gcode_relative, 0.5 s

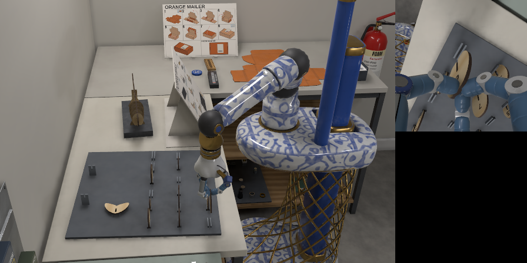R 382 437 128, 0 0 -100, 100 -5 0, 1, tips 0 -11 132, 6 5 131, -5 5 131. Base. Camera 518 1509 1030, -8 -84 -53, -100 9 1

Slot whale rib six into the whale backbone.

G91 G1 X6.7 Y-15.7 Z15.9 A0.0 B0.0 C0.5 S14.7
